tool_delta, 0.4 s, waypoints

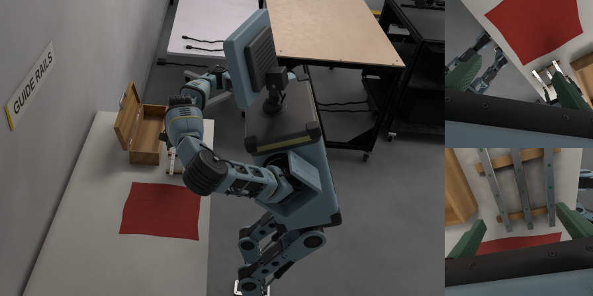R -72 1221 1467, 1 100 -1, 100 -1 2, 110. L -61 996 1167, 3 100 6, -66 -2 75, 110. Base. Camera 1331, 5 63 77, 100 -8 0

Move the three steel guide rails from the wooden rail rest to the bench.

R500500499 L553422604497497451500 B500500500
